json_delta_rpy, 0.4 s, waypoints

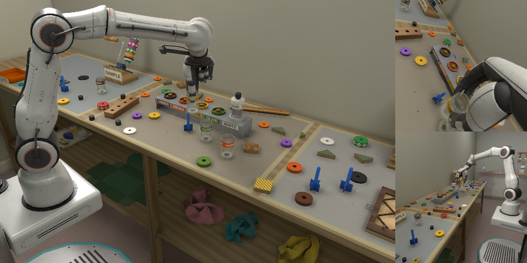R 614 -111 1000, 0 -1 -100, 74 68 -1, 40, tips 21 36 176, 34 96 179, 9 97 178, -14 60 79, -31 59 72. Base. Camera -230 -932 1518, 63 59 -50, 69 -73 1

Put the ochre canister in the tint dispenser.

{"arm": {"position": {"x": 136.9, "y": 82.5, "z": -26.7}, "rotation": {"roll": 0.2, "pitch": -0.1, "yaw": 3.5}, "grip": 0.18, "thumb": {"thumb_x": 1.2, "thumb_y": 14.6, "thumb_z": -3.1}, "index": {"index_x": -1.6, "index_y": -8.3, "index_z": -1.7}, "middle": {"middle_x": -0.2, "middle_y": -4.9, "middle_z": -1.7}, "ring": {"ring_x": -0.2, "ring_y": 0.4, "ring_z": -0.4}, "little": {"little_x": 0.6, "little_y": 0.0, "little_z": 0.0}}}
